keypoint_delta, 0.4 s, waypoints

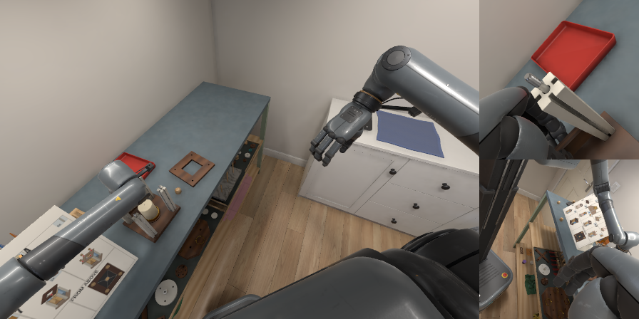R 263 399 362, 0 100 -1, -86 0 -50, 64, tips 17 6 124, 27 87 125, 6 87 125, -16 87 121. L -386 643 350, 13 98 -15, 82 -20 -53, 4, tips 17 -37 123, 25 -58 125, 6 -56 124, -13 -54 121. Base. Camera 722, 0 76 65, 100 0 0

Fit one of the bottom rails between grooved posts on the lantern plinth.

R500500500505500502496500499t500499500i500500500m500500500r500500500 L490526505516494493524496488t501486495i499509497m500505497r500502499 B500500500
